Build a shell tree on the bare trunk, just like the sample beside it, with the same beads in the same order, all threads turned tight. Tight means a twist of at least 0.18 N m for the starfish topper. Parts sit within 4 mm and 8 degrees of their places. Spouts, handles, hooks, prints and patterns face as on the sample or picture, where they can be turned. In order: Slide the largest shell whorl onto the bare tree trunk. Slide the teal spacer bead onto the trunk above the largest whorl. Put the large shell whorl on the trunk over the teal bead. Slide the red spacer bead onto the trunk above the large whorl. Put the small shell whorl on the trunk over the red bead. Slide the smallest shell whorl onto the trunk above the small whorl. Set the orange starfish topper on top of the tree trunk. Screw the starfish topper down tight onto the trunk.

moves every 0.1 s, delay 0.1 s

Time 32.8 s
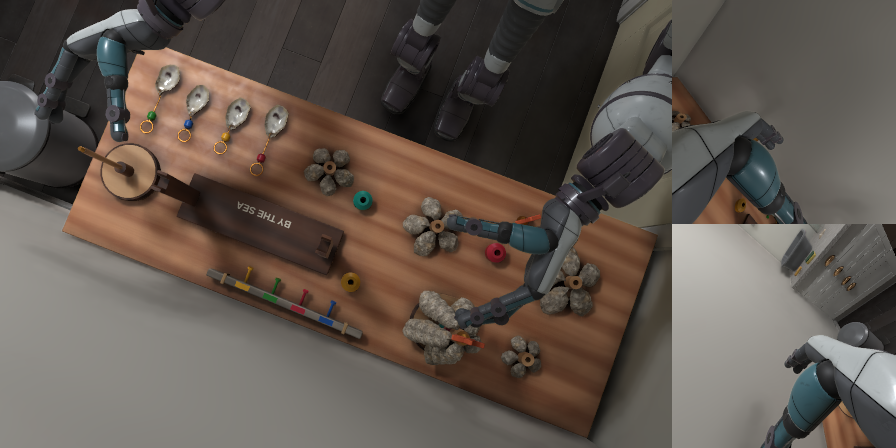C586 R409705301475515404412538529119t521486652i530630654m506630655e465754436 L543712250402514489486470594119t521513652i530370654m506370654e657766347

hold
B498498502
B494492506
B487483511
B481475516
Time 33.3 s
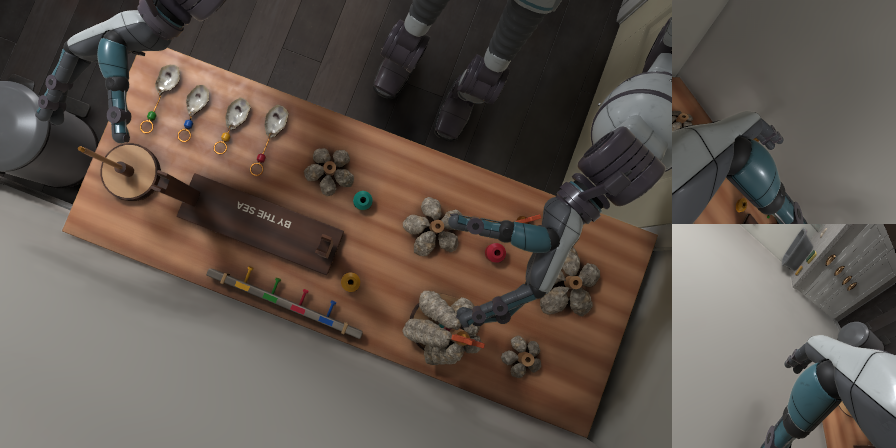C586 R409705301476515404412538528119t521486652i530630654m506630655e463754438 L544712252402513488484470594119t521513652i530370654m506370654e656766352

B477469521
B475466523
B474466524
B476468522
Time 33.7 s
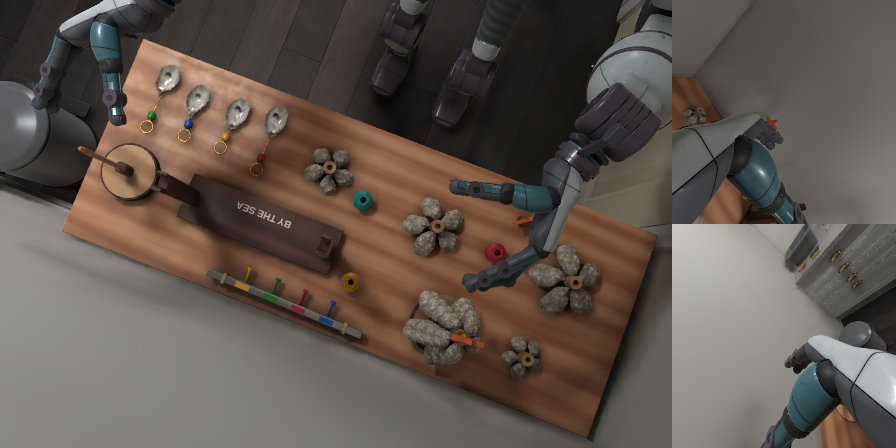C586 R407705307482515403410538522119t521486652i530630654m506630655e453754445 L545711266403514482478471593119t521513652i530370654m506370654e651766372

B479472519
B484479515
B490487510
hold
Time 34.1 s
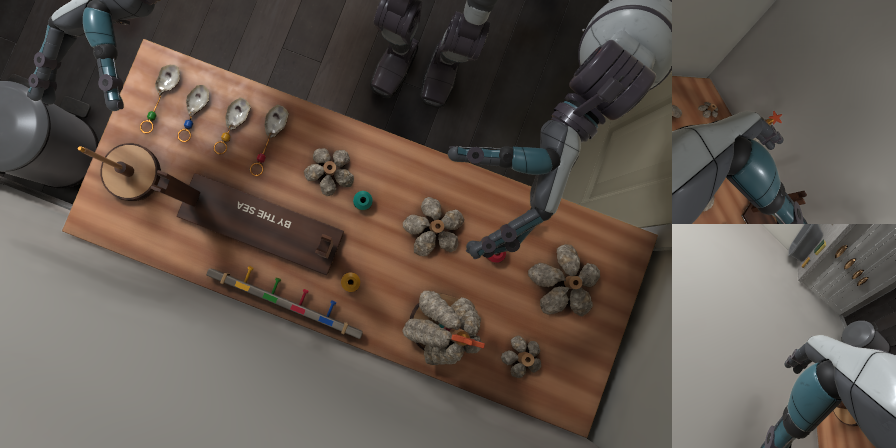C586 R406705310486514402410538518119t521486652i530630654m506630655e447754450 L545711275404514477474471592119t521513652i530370654m506370654e648766384

hold
hold
hold
hold
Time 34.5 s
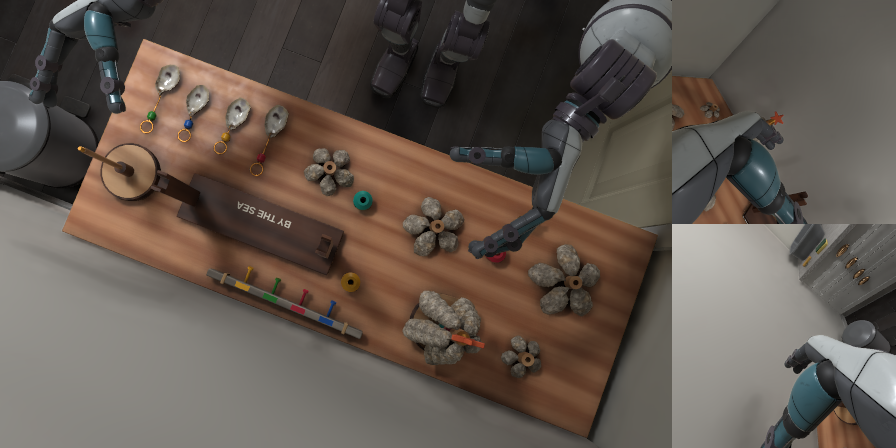C586 R407705309487515402409538518119t521486652i530630654m506630655e446754450 L546712275404514477474470592119t521513652i530370654m506370654e647766386

hold
hold
hold
hold
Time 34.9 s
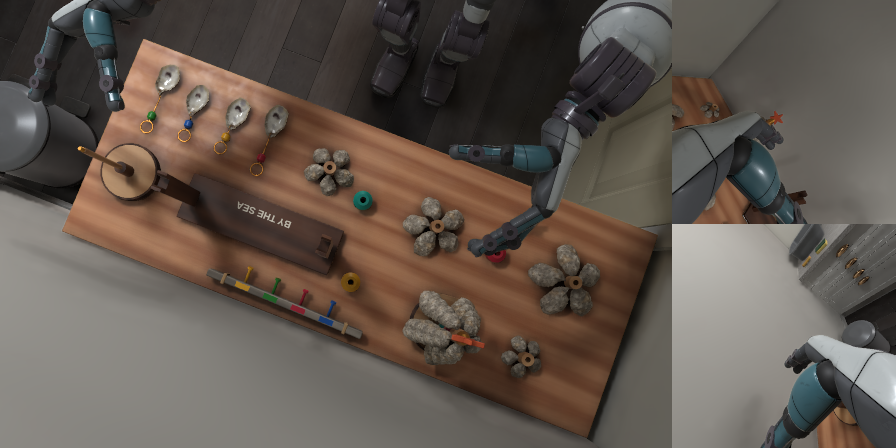C586 R407705309487515402409538518119t521486652i530630654m506630655e445754450 L546712275404514477474470592119t521513652i530370654m506370654e647766386

Ri499500500m500497500
Ri497500500m500476497
Ri494500500m501442479
Ri493500499m502434450
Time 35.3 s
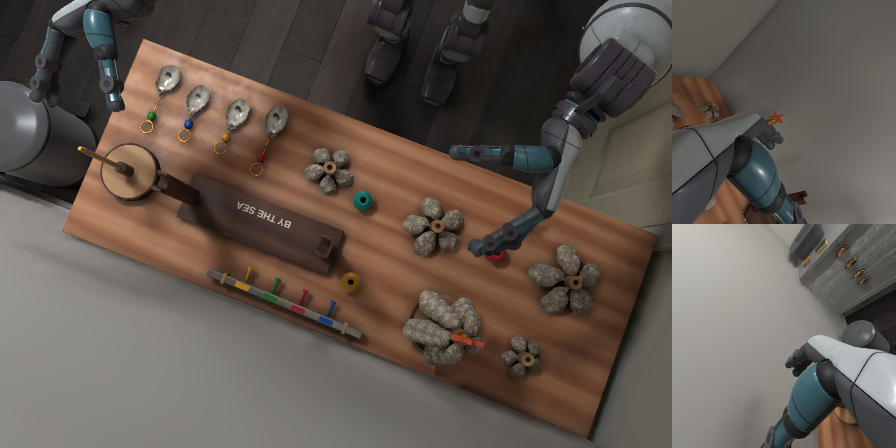C586 R407705309487515402409538518107t521486652i527630653m506599649e445754450 L546712275404514477474470592119t521514652i530370654m506370654e647766386

Rm502456446
Rm502484464
hold
Rm500499496
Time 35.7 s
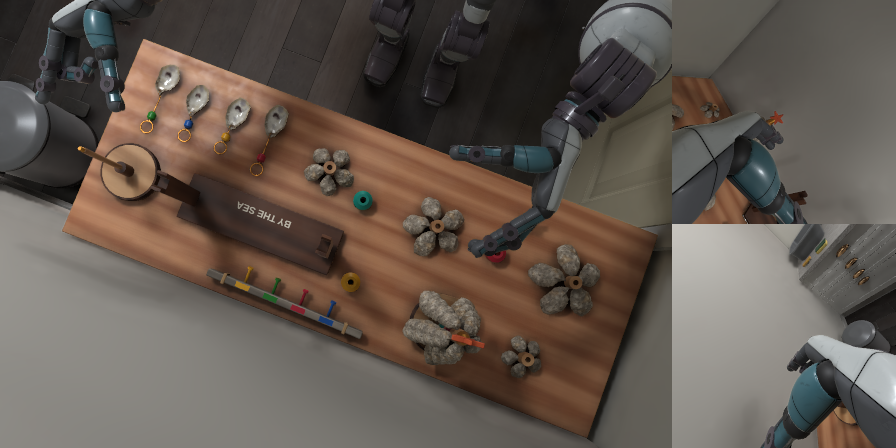C586 R407705309487515402409538518083t521486652i522626654m509555595e445754450 L546712275404514477474470592119t521514652i530370654m506370654e647766386

Ri499499500
R508502498500498501500t500504501i500495500m500500499 L506498495500498500500
R520505495501496502500t500507501i500493500 L515495487500496500500
R533508491501494502500t500510501i500494499e507504501 L525492479500494500500
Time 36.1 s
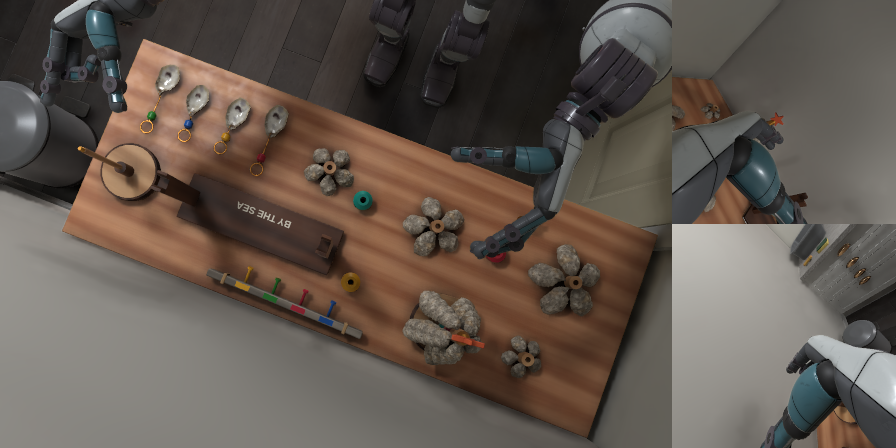C586 R410706309489515402409537516075t522490653i522618656m508554593e447754450 L549711273404514475472470591119t521514652i530370654m506370654e647766385

R542510487502493503500t500510500i500494498e507505499 L532490473500493500500
R547512484502492504500t500510500i500493499e509505498 L537491469500491500500
R550512484502491504500t500510500i500491500e510506496 L539493466500490500500
R551513484502491504500t500510500i500490500e510506495 L540495466500490500500
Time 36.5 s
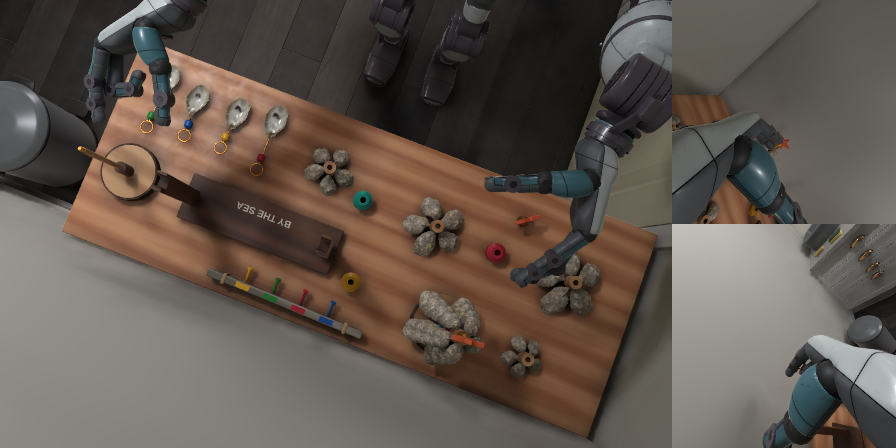C586 R429710303498517401406532507057t522504653i522608654m508554593e450757449 L563707261408514464462470588119t521514652i530370654m506370654e650764380

R551513484502490504500t500511500i500490500e510507494 L540497466500490500500
R551512484502490504500t500511500i500490500e510506493 L540498466500490500500
R550513484502490504500t500511500i500489500e510506492 L540502465500490500500
R550513484502490504500t500510500i501489500e511507490 L538504467500490500500
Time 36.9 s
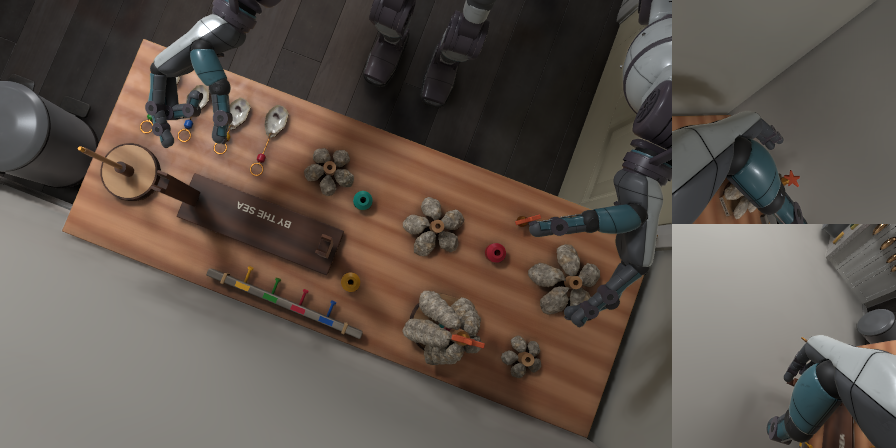C586 R450715297510520403404526496037t522517653i522595654m508554593e455760446 L580707246413514453451470582119t521514652i530370654m506370654e652763376

R550514483502490504500t500510500i500496500e511507489 L535506469500490500500
R550514484502490503500t500509500i500496500e511506489 L529505474500491500500
R550515484502491503500t500503499i500494499m500500499e511506488 L523505479500493500500
R549516484502491504500t500498500i500501500m500501500e511506488 L515504487
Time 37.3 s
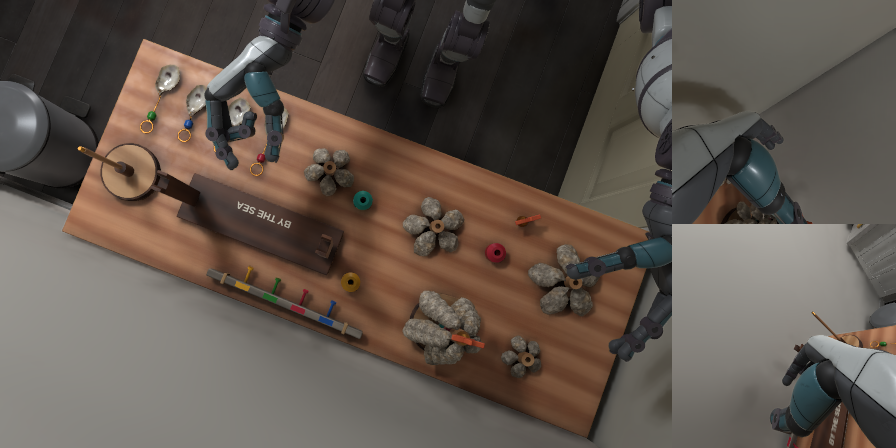C586 R469720291520523405404522486024t521527653i522589655m509554593e459762442 L591708236418514444443470576119t521514652i530370654m506370654e652763374

R550517484502490504500t500500501i500499500m500500501e512506487
R549516484502490504500t501506499i501494499m500500499e512505487
R549517484502490504500t500501500i500501500m500499500e512505486
R549517483502490504500t500503499i500500501e512505484
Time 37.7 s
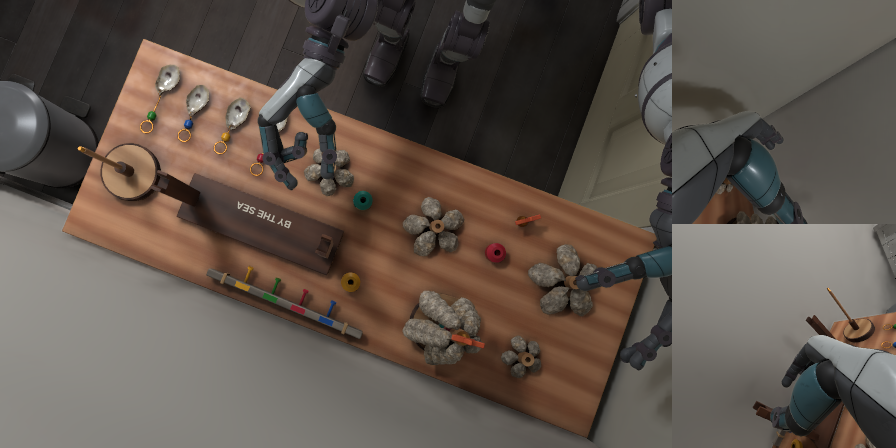C586 R492728284531528409405516473019t522530653i523585654m509554592e466766436 L594709234420514442441470575119t521514652i530370654m506370654e651763373

R550517484502490504500t500511498i501491499m500500498e512505483
R550517484502490503500t499500500i499500500m500501500e512505482
R549516484502491503500i499503500e512504481
R549517483502491504500e513503480
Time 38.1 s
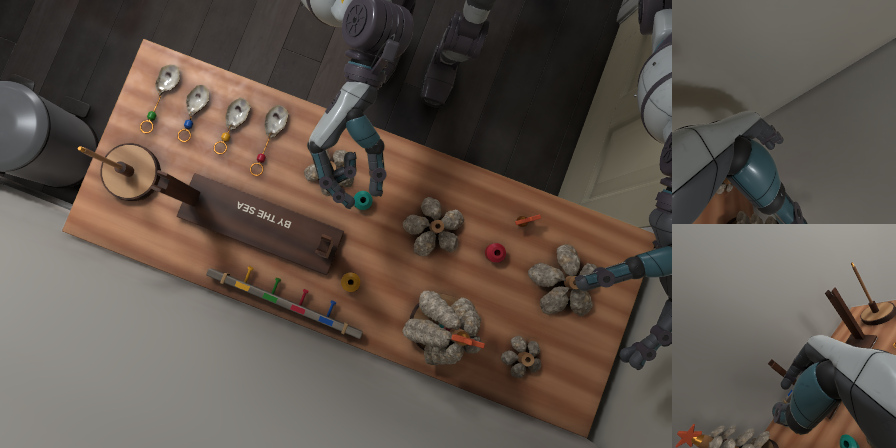C586 R513735278541532415409512461018t521531653i523585654m509555592e472768428 L594709234420514442441470575119t521514652i530370654m506370654e651763373

R549517484502491504500m500500501e513502479
R549518484502490504500e513502479
R549518484502490504500e513502478
R549517483502490504500e513501477
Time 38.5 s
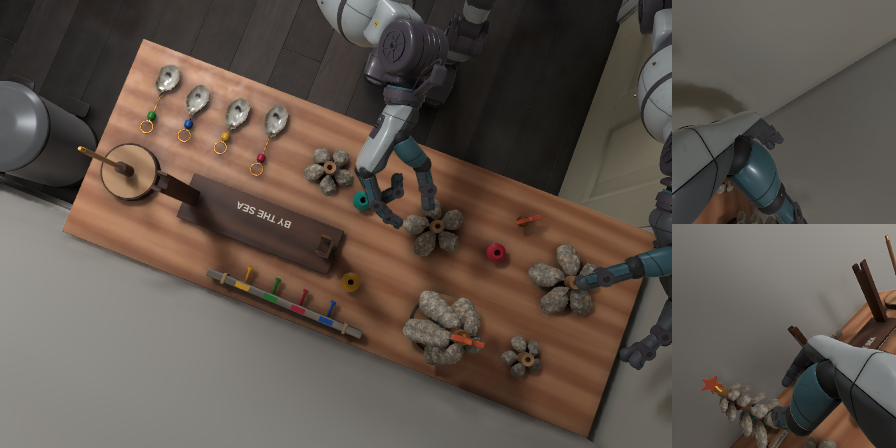C586 R533743272549537421414508450021t521529653i522587654m509555593e478769420 L594709234420514442441470575119t521514652i530370654m506370654e651763373

R549518484503491504500e514500476
R549518484503491504500e514500476 L501500500
R549519484502491504500e514499475
R549519484502490503500e514499475
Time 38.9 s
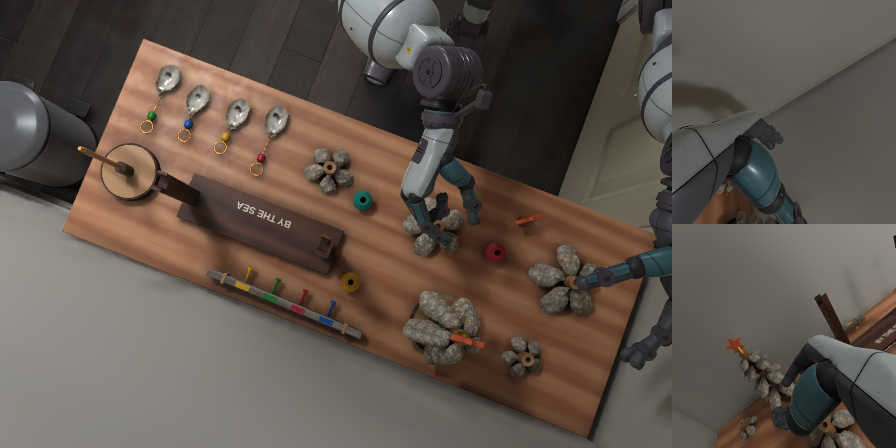C586 R554750266556543429420504440021t521529653i522587654m509555593e485769410 L594709234420514442441470575119t521514652i530370654m506370654e651763373

R549519484502490503500e515498474
R548519484503491504500e516497474
R548519483502491504500e517495473
R549519483502490504500e518494472
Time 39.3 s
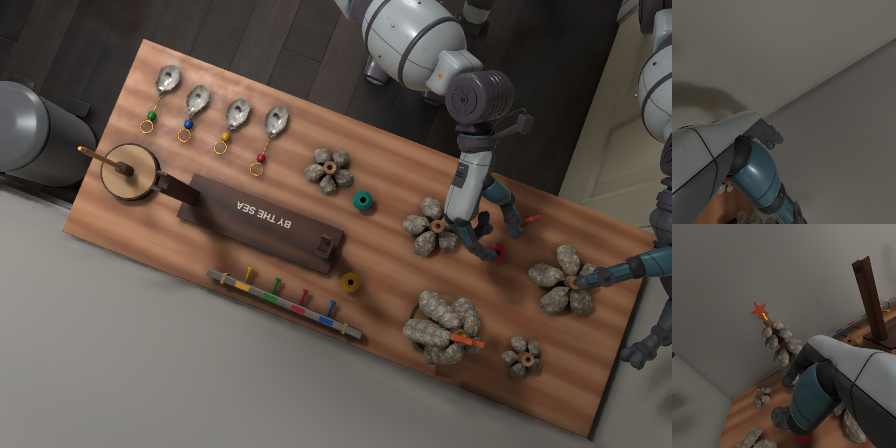C586 R575758260562548438429502430021t521529653i522587654m509555593e492768399 L594709234420514442441470575119t521514652i530370654m506370654e651763373

R548522484502490504500e518494472
R545522484502491504500e518493473
R542522484502492503500e517492474
R533520486502493503500e514493477
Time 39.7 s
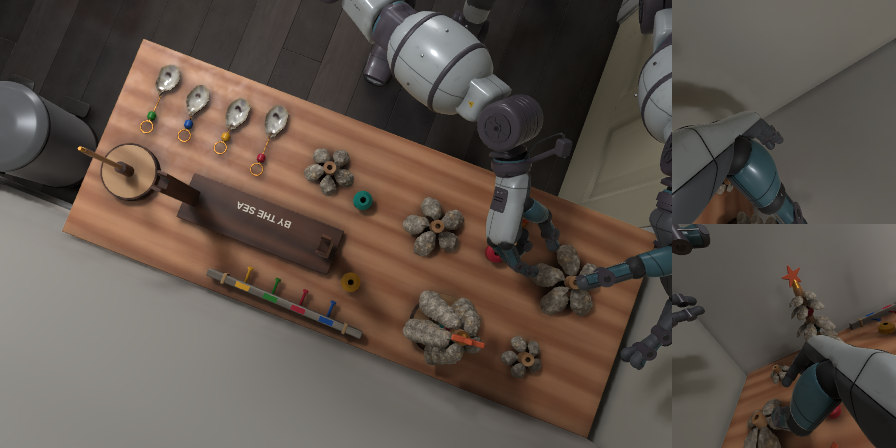C586 R594767254567553447438500422021t521529653i522587654m509555593e500765389 L594709234420514442441470575119t521514652i530370654m506370654e651763373

R524520489502494502500e509494483
R513514493
R504506496
hold
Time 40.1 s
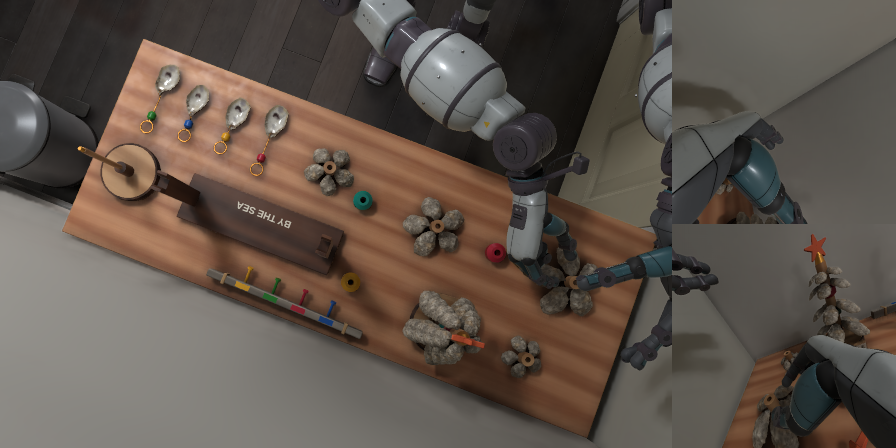C586 R601773251568555452442500418021t521529653i522587654m509555593e503764384 L594709233420514442441470575119t521514652i530370654m506370654e651763373

R499499500500500501500
hold
R500500500
R502501499e498499496
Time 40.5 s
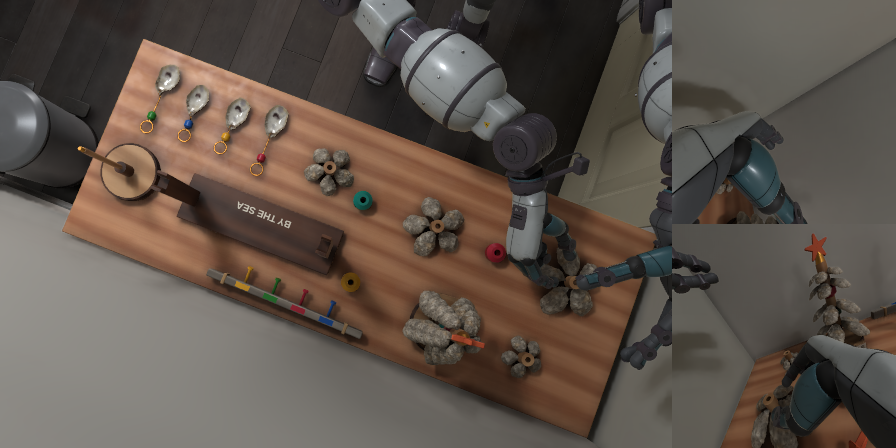C586 R600773251568555452442500418021t521529653i522587654m509555593e503763384 L594709234420514442441470575119t521514652i530370654m506370654e651763373

R507502495e496494487
R511503491e495490478
R513505489500499500500e495487475
R513509490t500502500i500499500e496488476
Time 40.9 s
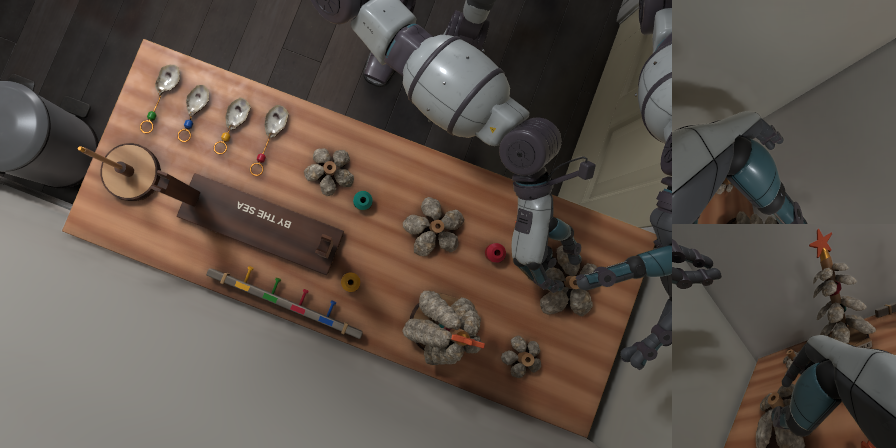C586 R604774248568555452442499418021t521529653i522587654m509555593e501760377 L594709234420514442441470575119t521514652i530370654m506370654e651763373

R511509491t501505500i501496500e498489480
R509507494501500500500e500492485
R505504496i500496500e497493488
Rt500503500i500496500e495495491
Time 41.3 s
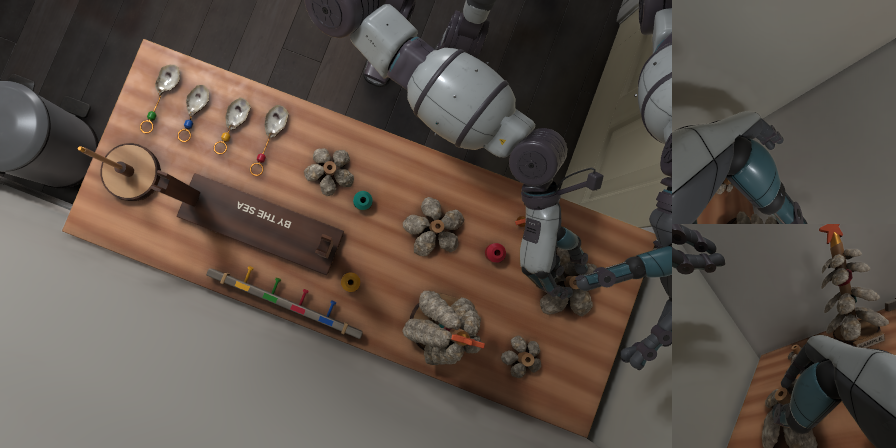C586 R608777246568555452443500418014t522534653i523583655m509555593e501757370 L594709234420514442441470575119t521514652i530370654m506370654e651763373

Ri500496500
Rt500503500i501496500
Rt500503500i501496500
Rt500503500i501496500
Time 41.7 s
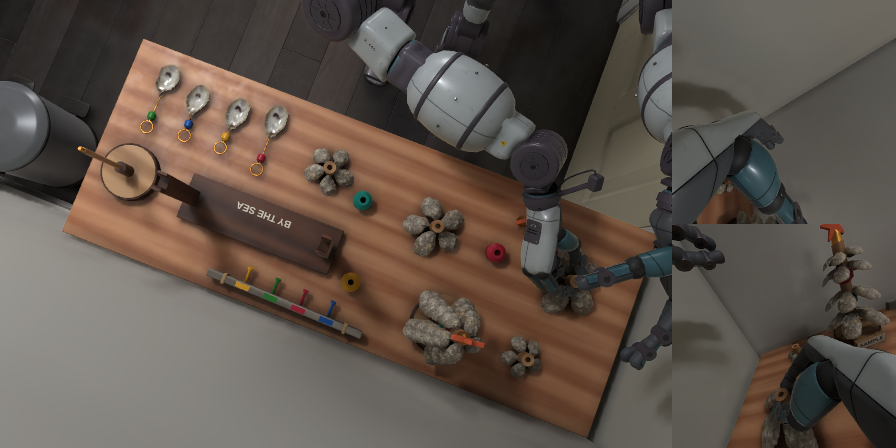C586 R608777245568556452443500418010t522536653i524579655m509555593e500756369 L594709234420514442441470575119t521514652i530370654m506370654e651763373

Rt499500500i500499500
Rt500504499i500495499m500500498
Rt501509497i501491497m500499496
R498492501500501500500t501511497i501490497e493495495
R496481502500502500500t501512497i502489497m500500496e485490487
R487469505500503499500m500500496e479490488
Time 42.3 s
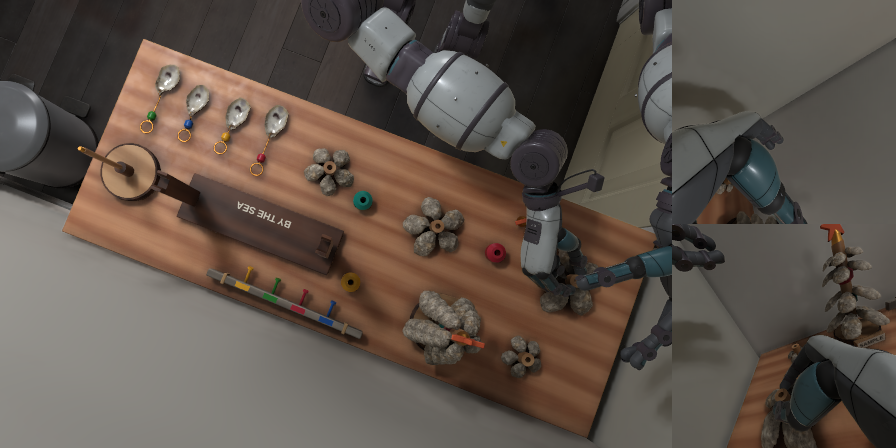C586 R608775246568556452442500419007t521538653i524576654m509554590e497754367 L594709234420514442441470575119t521514652i530370654m506370654e651763373

R477466509500504500500m500500496e476495497
R467463512500505500500i501490497m500500496e473498505
R461463514500505500500e471499508
R458465516500505500500m500500496e469500511
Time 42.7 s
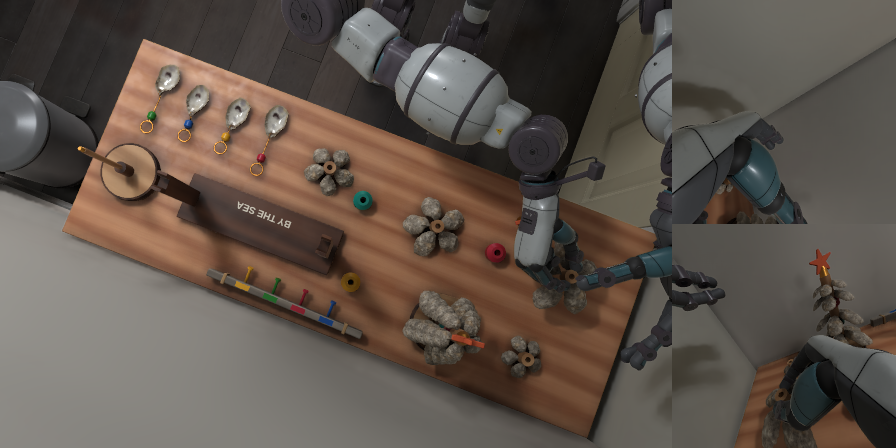C586 R597762249565555448437500422007t521538653i524576655m509554584e487753367 L594709234420514442441470575119t521514652i530370654m506370654e651763373

R456466516500505500500e469499511
R456466516500506500500m500500496e470498511
R455467516500506500500e470497511
R455468516500506500500m500501498e471497512
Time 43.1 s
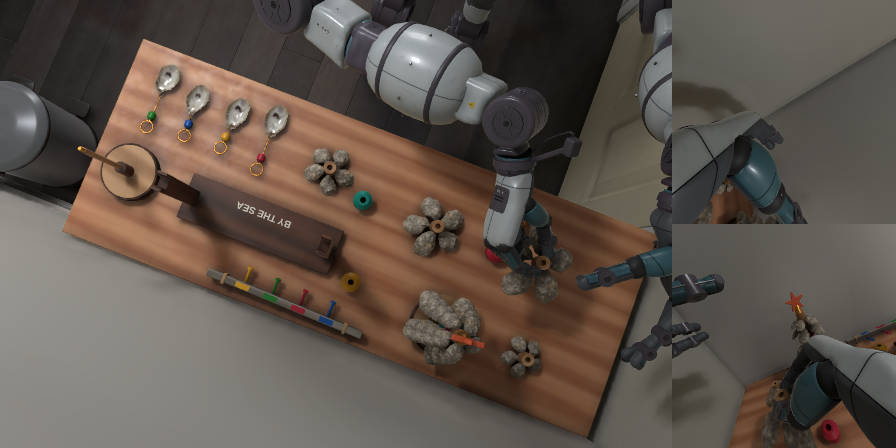C586 R580748255561555443431500427007t521538653i524576654m509554580e474752372 L594709234420514442441470575119t521514652i530370654m506370654e651763373

R455468516500505500500e476499515
R455468516500505500500e480501517
R455469516500506500500e479499515
R454469515500506500500e475495511
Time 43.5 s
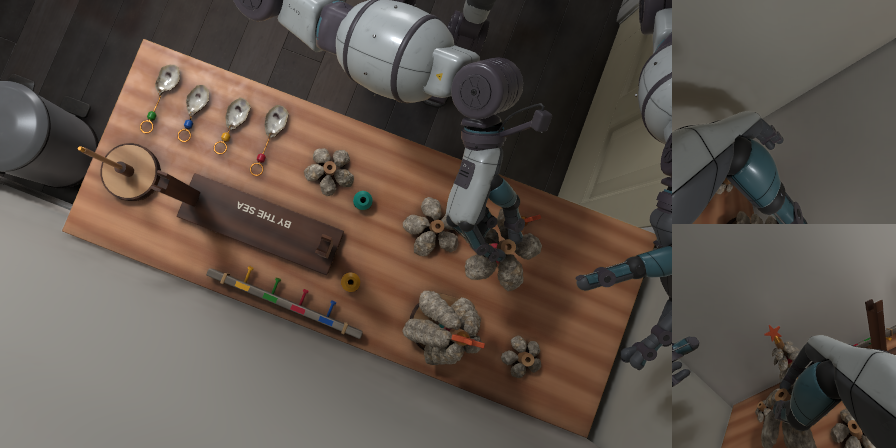C586 R561735262556555439426500433007t521538653i524576654m509555579e465752378 L594709234420514442441470575119t521514652i530370654m506370654e652763373

R453469515500506500500e473492510
R452470514500506501500e472491510
R451471513500506501500e472490510
R451472512500506500500e471489511
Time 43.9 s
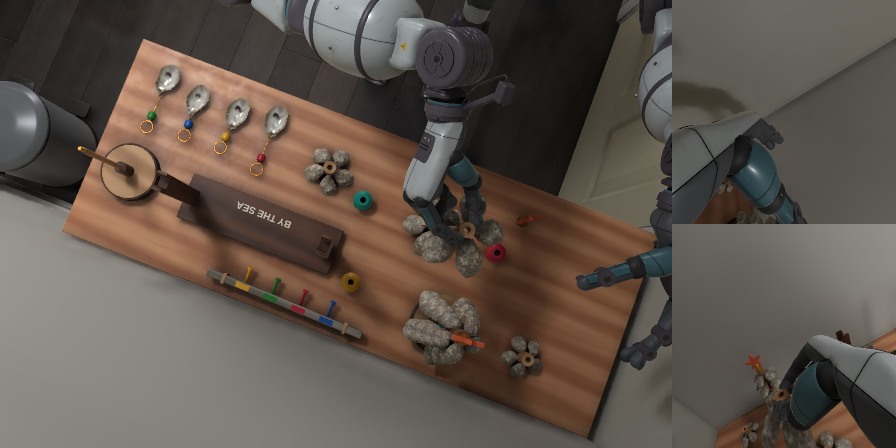C586 R542723267551555434421500439007t521538653i524576654m509555579e453748382 L594709234420514442441470575119t521514652i530370654m506370654e651763373

R450473512500506500500e471488512
R449473512500506500500e470486513
R449475511500506500500e470486514
R450476511500506500500e471485514
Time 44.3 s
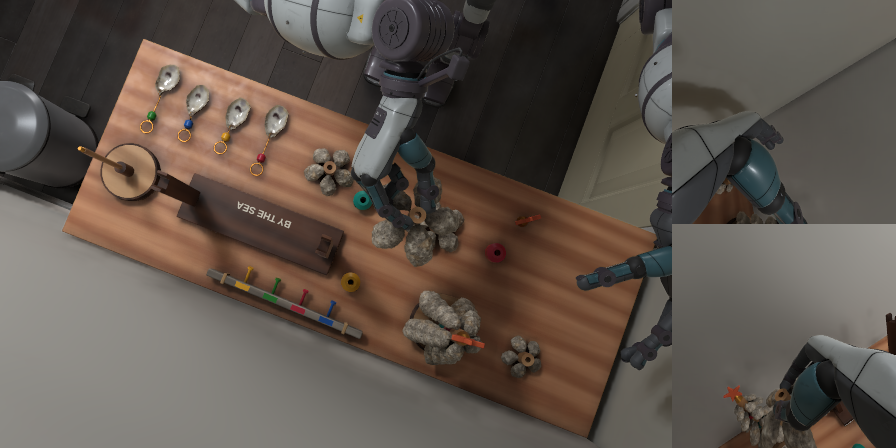C586 R521712272546555430416501445007t521538653i524576654m509555579e441743387 L594709234420514442441470575119t521514652i530370654m506370654e651763373

R450476511500505501500e471484515
R450475511500505501500e471483516
R449475511500506500500e472482517
R450475511500506500500e473480517
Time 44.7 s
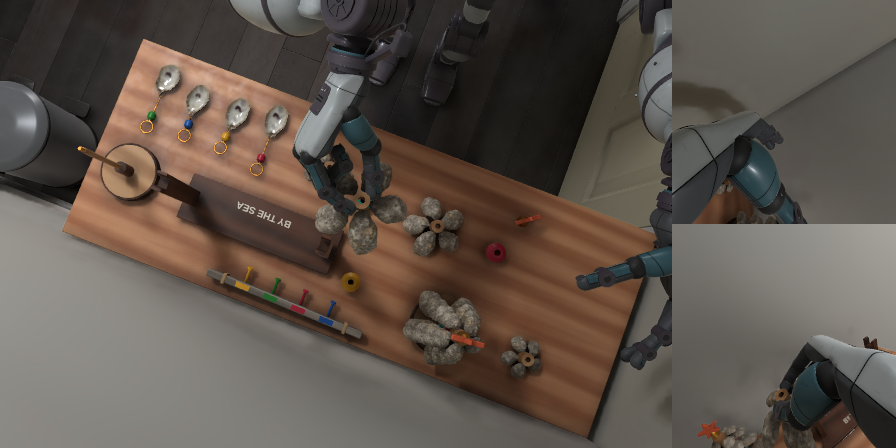C586 R501702276541555427413500451007t521538653i524576654m509555579e429736394 L594709234420514442441470575119t521514652i530370654m506370654e652763373

R450476511500506500500e473479518
R450476511500506500500e474479519
R450475511500506500500e475479520
R450475511500506501500e476478521
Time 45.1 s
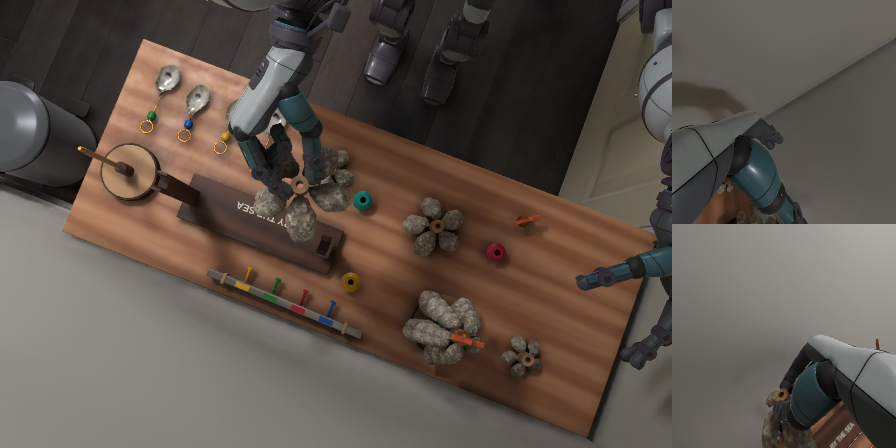C586 R480693280535555424409501459007t521538653i524576654m509555579e418728402 L594709234420514442441470575119t521514652i530370654m506370654e651763373

R450476511500506501500e477478522
R448479511500506500500e478478526
R447484511500506500500e479479531
R446492512500506500500e481481538
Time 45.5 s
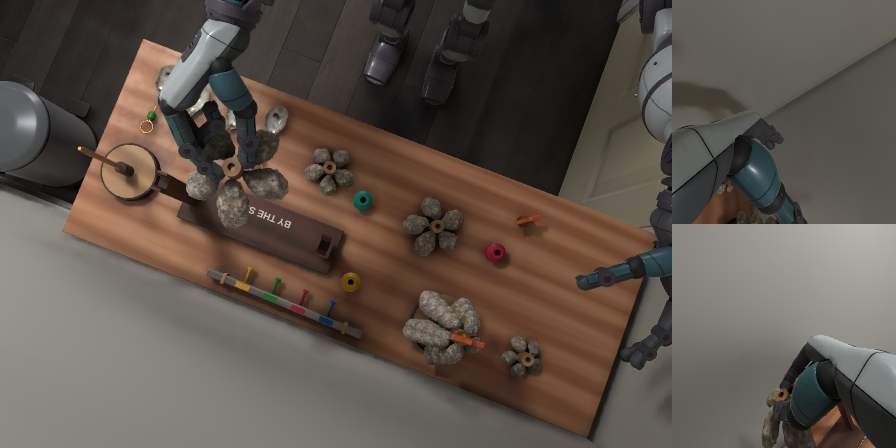C586 R459683284528555421406501466007t521538653i524576654m509555579e409719412 L594709234420514442441470575119t521514652i530370654m506370654e651763373

R446500513500506501500e484484543
R447511513500506501500e488487546
R449519512500506500500e492489547
R452527511500506500500e496493546
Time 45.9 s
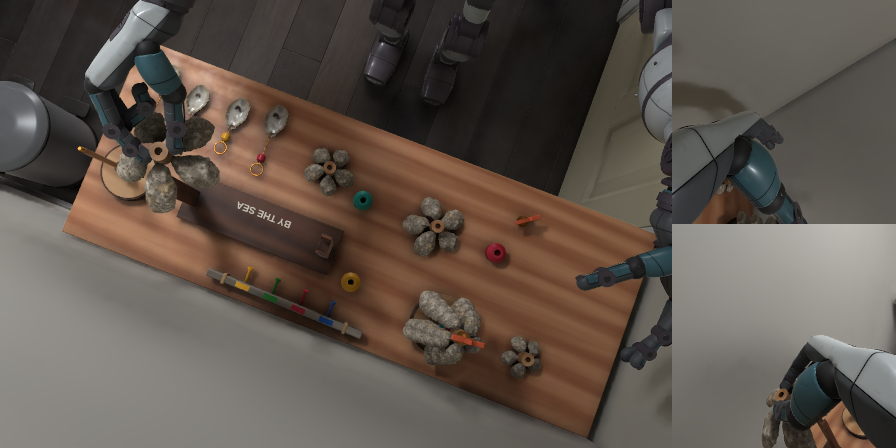C586 R437685289522555420404500474007t521538653i524576654m509555579e404713430 L594709234420514442441470575119t521514652i530370654m506370654e652763373

R455531511499506500500e499495543
R458537511500506501500e502497539
R459537510500506501500e503498534
R459537510500506500500
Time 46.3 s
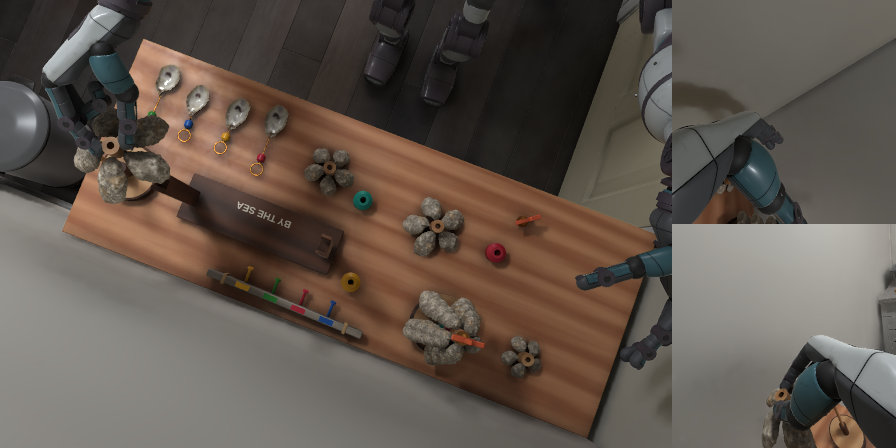C586 R418698293516555418402500481007t521538653i524576654m509555579e404710446 L594709234420514442441470575119t521514652i530370654m506370654e651763373

R459540510500506500500
R463537509500506500500e507505521
R468535508500505500500e507506516
R477531506500504500500e508508511
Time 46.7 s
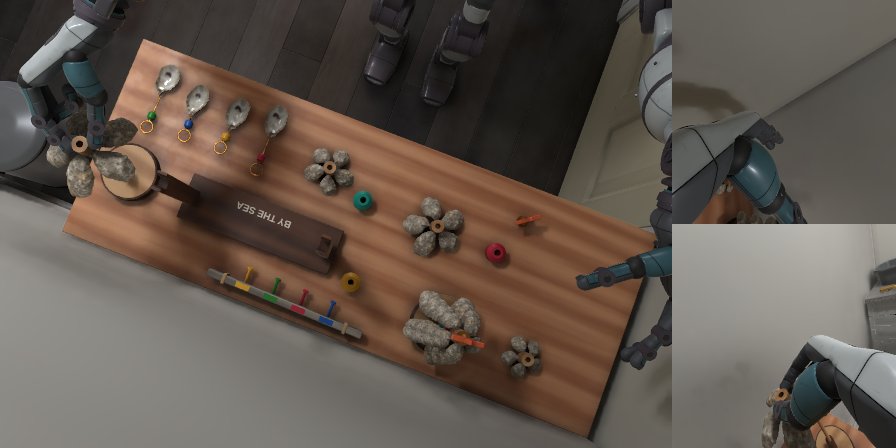C586 R402713296510555417401500489007t521538653i524576654m509555579e406712455 L594709234420514442441470575119t521514652i530370654m506370654e651763373

R486527504500504501500e508511506
R494516502e506509502
L500501500
Rt502511497
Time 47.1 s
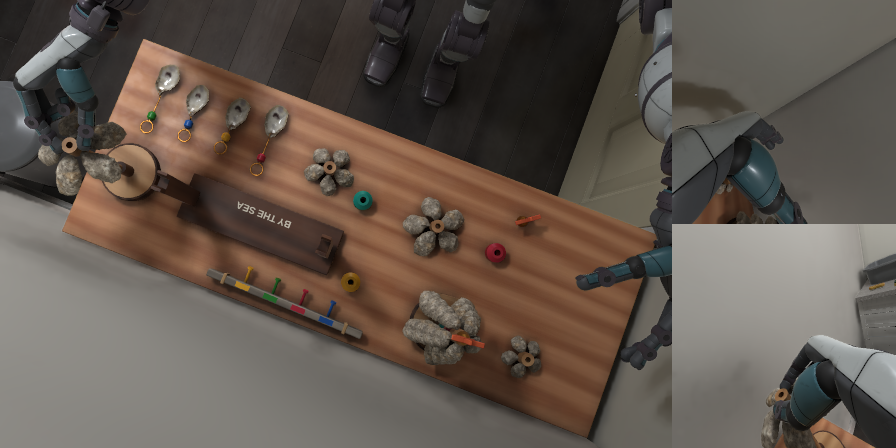C586 R396723297506555417400500493007t521538653i524576654m509555579e408715457 L594709234420514442441470575119t521514652i530370654m506370654e651763373

hold
hold
R500501500
R501503500
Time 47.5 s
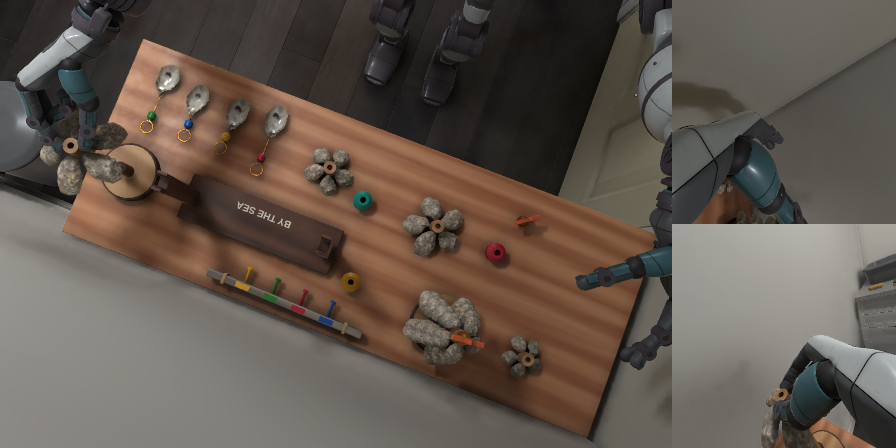C586 R396723297506555417400500493007t522538653i524576654m509555579e409715457 L594709234420514442441470575119t521514652i530370654m506370654e651763373

R501505501
R501505501
R500505501
R500505501
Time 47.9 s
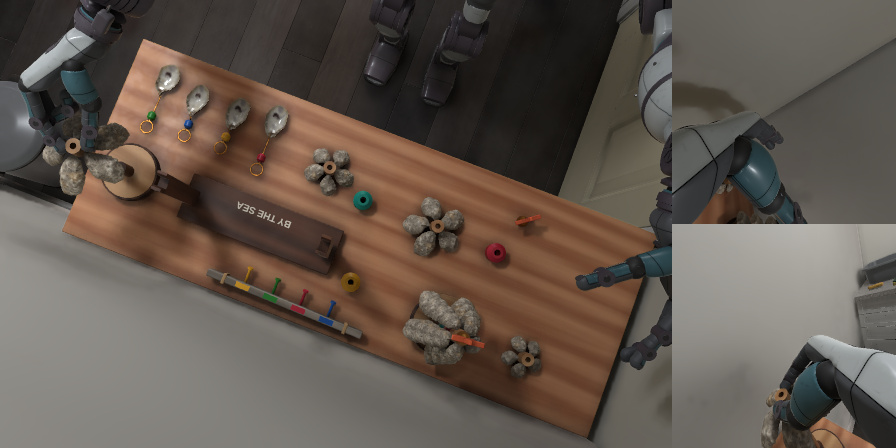C586 R397725297506555417400500493007t522538653i524576654m509555579e409716458 L594709234420514442441470575119t521514652i530370654m506370654e651763373

R500506501
R500505500
R500506500
R500505500
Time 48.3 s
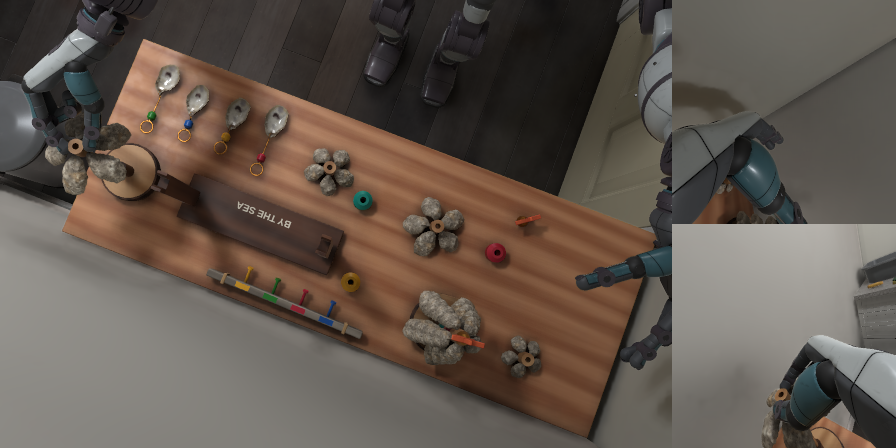C586 R397727298506555417400500493007t522538653i524576654m509555579e410718458 L594709234420514442441470575119t521514652i530370654m506370654e651763373

R500506500500500499500
R500505500
R500506500
R501506500
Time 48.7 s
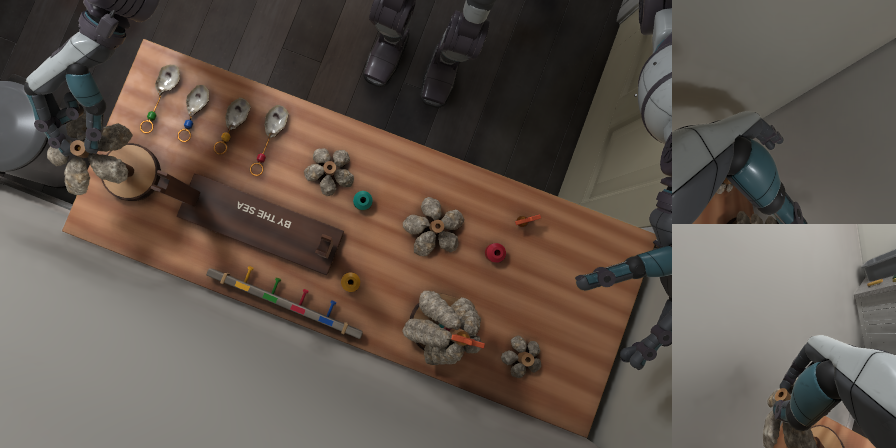C586 R396729298506555417400500493007t522538653i524576654m509555579e411719458 L594709234420514442441470575119t521514652i530370654m506370654e651763373

R501505500
hold
hold
hold
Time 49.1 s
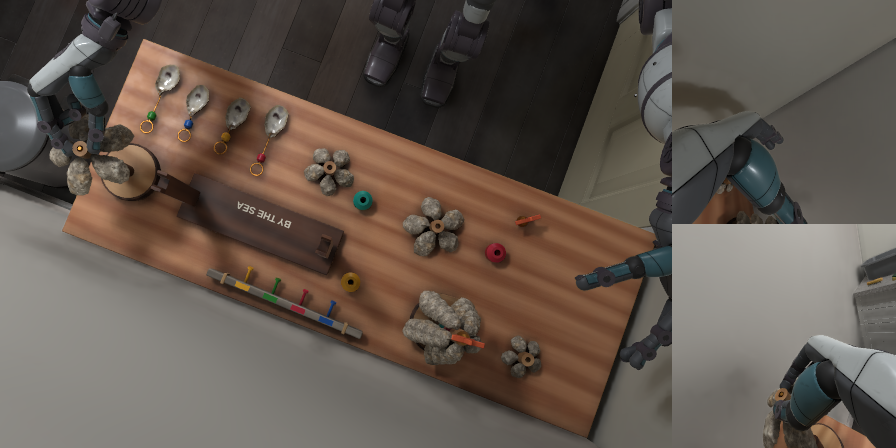C586 R396731298506555417400500493007t522538653i524577654m509555579e412720458 L594709234420514442441470575119t521514652i530370654m506370654e651763373

R500509500e501501501
R500519500e505506502
R501530500e510513502
R501534499e513517502
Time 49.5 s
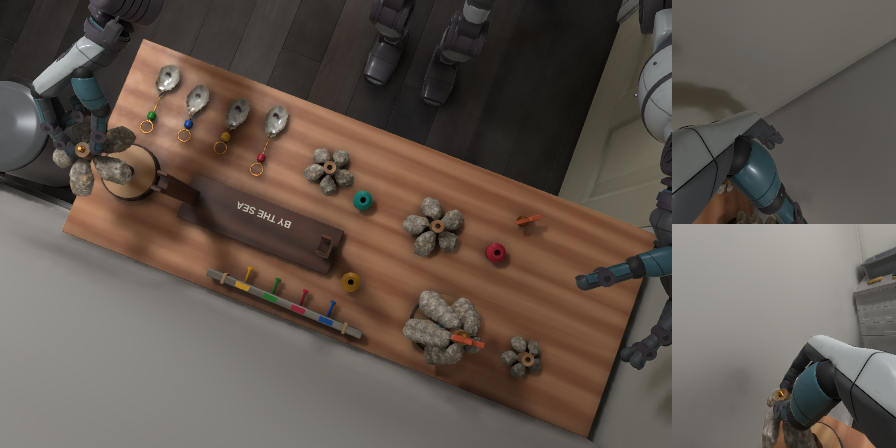C586 R396736298506555417400500493007t522538653i524577655m509555579e414722459 L594709234420514442441470575119t521514652i530370654m506370654e651763373

R501539500e515518502
R500540500e516519502
R501540500e517520501
R501540500e517519500
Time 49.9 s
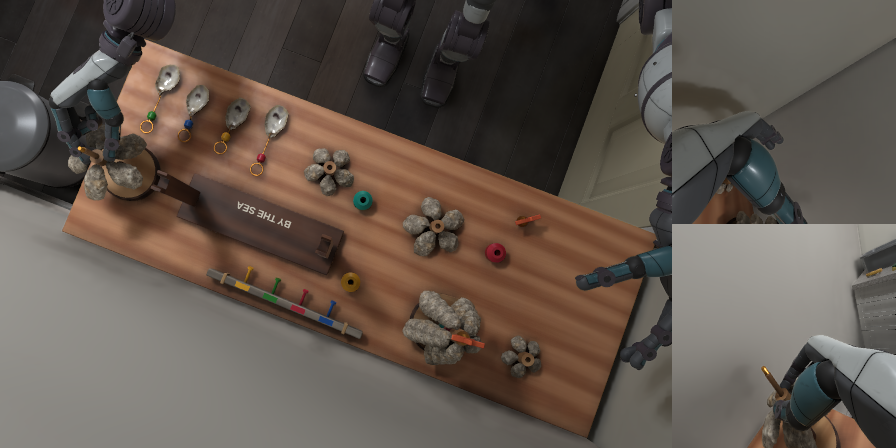C586 R396751298506555417400500493007t522539652i524577655m509555579e419729460 L594709234420514442441470575119t521514652i530370654m506370654e651763373

R501535500e515517500
R501529499e513514499
R501523500
R501515499t501507499i501492498
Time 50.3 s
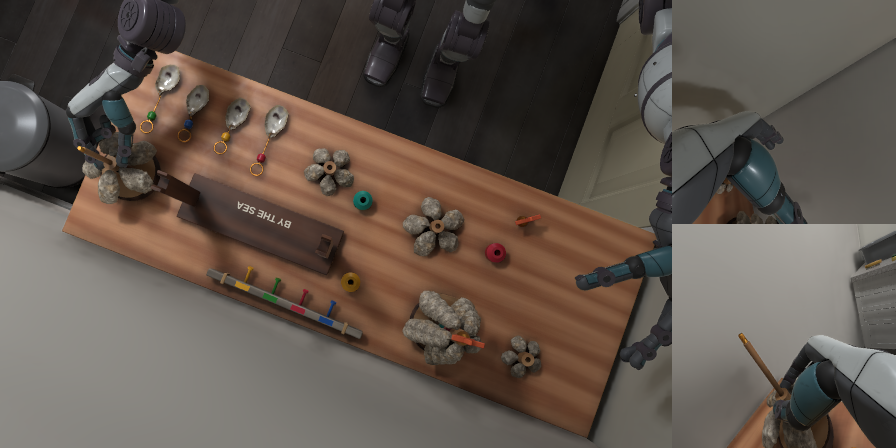C586 R396765298506555417400500493007t522539652i523577655m509555579e425735460 L594709234420514442441470575119t521514652i530370654m506370654e651763373

R501509500t500502499i500497499
R501504500t500499500i500501500
R500501499
Rt500499500
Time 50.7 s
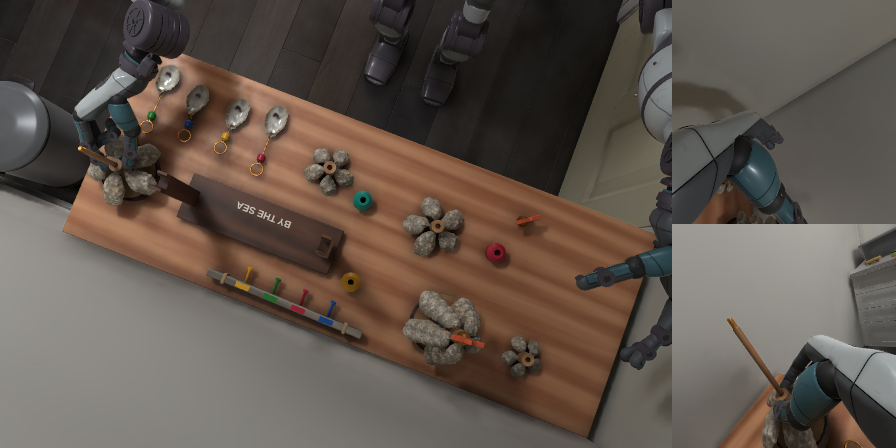C586 R397768298506555417400500493009t521538652i523579655m509555579e426736460 L594709234420514442441470575119t521514652i530370654m506370654e651763373

Rt500499500i500500499
R500500500t500497500i499503500
Rt500492500i499508500m500499504
Rm500499508
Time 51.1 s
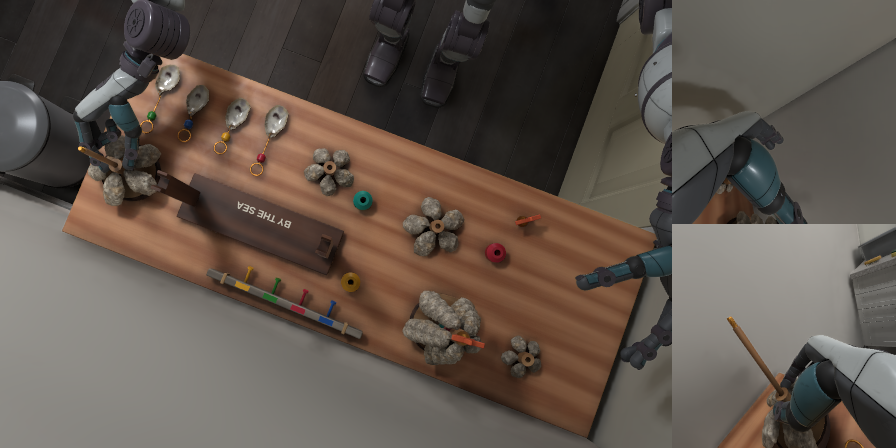C586 R397768297506555417400500493012t521535653i523581655m509555579e426736459 L594709234420514442441470575119t521514652i530370654m506370654e651763373

Rt500496501m500498509
R500499502500499500500i500501500m500500508
R500497512501497501500t500496500i499503500m500500503
R502495524501493501500t500493500i499506500m500500503e485473528
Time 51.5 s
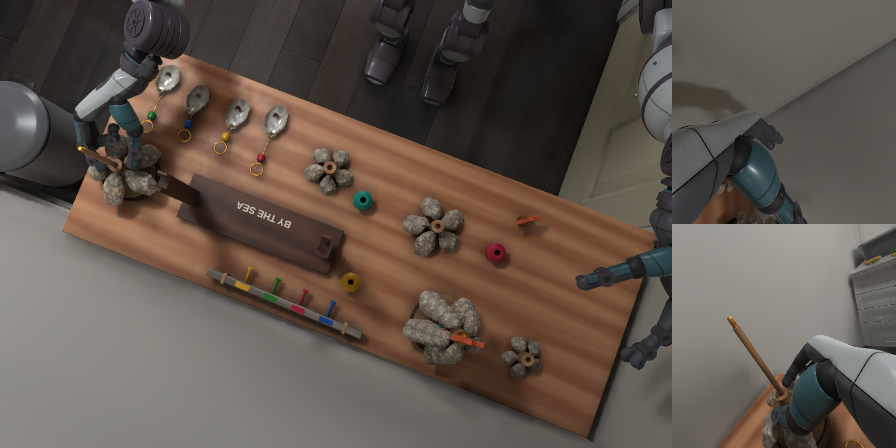C586 R397768298507555417400500492020t521530653i522587655m509554589e425735461 L594709234420514442441470575119t521514652i530370654m506370654e651763373

R517494527502489501500i499506500m500500503e483467532
R535493522502487501500e486470527
R549494507502486501500m500501502e489480513
R555497495503485502500e490488500
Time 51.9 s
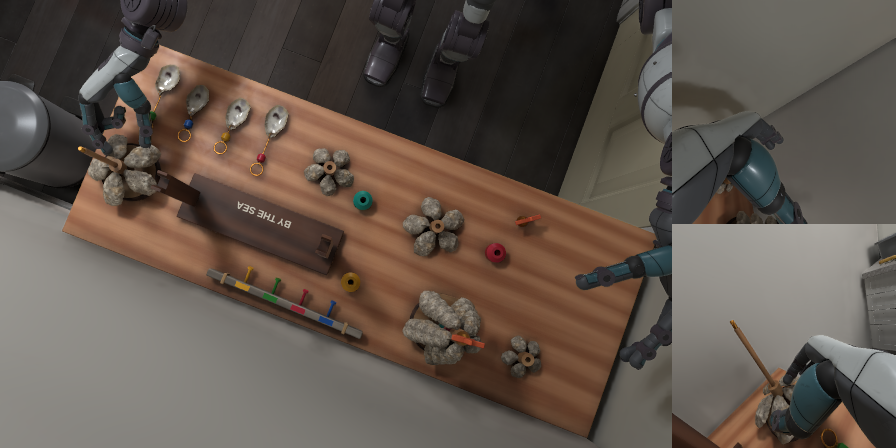C586 R406766308517557420402499478030t521523653i521594655m509554592e420724472 L594709234420514442441470575119t521514652i530370654m506370654e651763373

R556499488503485502500e490493491
R556499487503485501500e490494488
R556500489502485501500e491496486
R557500490502484501500
